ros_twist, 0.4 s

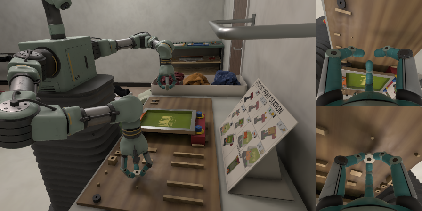R 447 -309 43, 0 0 -100, -99 11 0, 21, tips 0 -19 146, 16 10 146, -15 8 146. L 455 294 142, 0 0 -100, 73 68 0, 26, tips 0 21 132, 18 -10 132, -18 -10 132. Base. Camera 661 -829 521, -21 90 -39, 98 21 -6

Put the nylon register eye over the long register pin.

right_twist: {linear: {x: -0.061, y: 0.172, z: 0.107}, angular: {x: 0.02, y: 0.00, z: -0.11}}
right_gripper: {position: 0.006}
right_thumb: {thumb_x: 0.000, thumb_y: 0.000, thumb_z: 0.000}
right_index: {index_x: 0.003, index_y: -0.002, index_z: -0.001}
right_middle: {middle_x: 0.000, middle_y: 0.000, middle_z: 0.000}
left_twist: {linear: {x: 0.000, y: 0.000, z: 0.000}, angular: {x: 0.00, y: 0.00, z: 0.00}}
left_gripper: {position: 0.026}
left_thumb: {thumb_x: 0.000, thumb_y: 0.000, thumb_z: 0.000}
left_index: {index_x: 0.000, index_y: 0.000, index_z: 0.000}
left_middle: {middle_x: 0.000, middle_y: 0.000, middle_z: 0.000}
cmd_vel: {linear: {x: 0.000, y: 0.000}, angular: {z: 0.000}}
